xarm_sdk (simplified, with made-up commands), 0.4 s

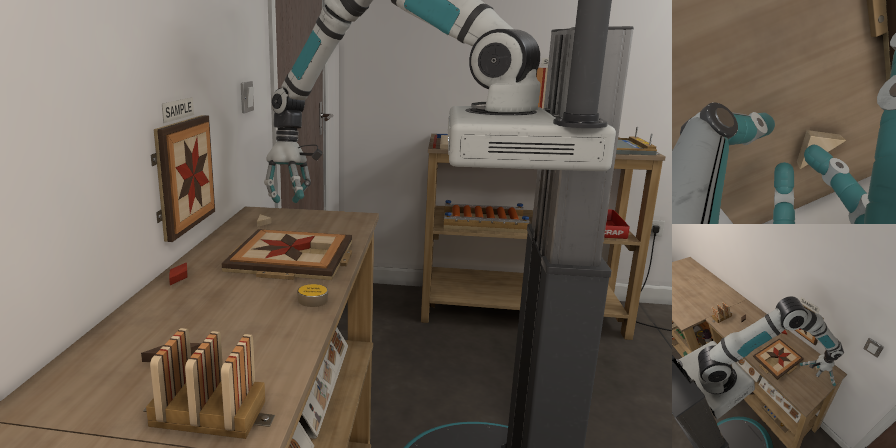R 588 -191 66, 1 20 -98, 96 26 6, 37, tips 0 -27 147, 112 -37 130, 16 21 147, -15 21 147, -110 -36 132. Base. Camera 185 1283 465, 17 -94 -30, -98 -18 0
arm.set_servo_cartesian([587.7, -190.6, 65.8, 176.5, -10.7, 105.9])
arm.set_gripper_position(199)
arm.move_thumb(0.0, -26.5, 146.7)
arm.move_index(112.4, -36.6, 129.6)
arm.move_middle(15.8, 21.4, 147.1)
arm.move_ring(-15.4, 21.4, 146.5)
arm.move_little(-109.9, -35.5, 132.0)
base.move(0.0, 0.0, 0.0)

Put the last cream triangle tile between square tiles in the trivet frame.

arm.set_servo_cartesian([593.2, -182.0, 62.7, 177.5, -8.2, 63.6])
arm.set_gripper_position(201)
arm.move_thumb(0.0, -26.8, 146.1)
arm.move_index(112.9, -36.6, 129.1)
arm.move_middle(15.9, 22.0, 146.7)
arm.move_ring(-15.7, 21.0, 146.5)
arm.move_little(-111.1, -36.4, 130.6)
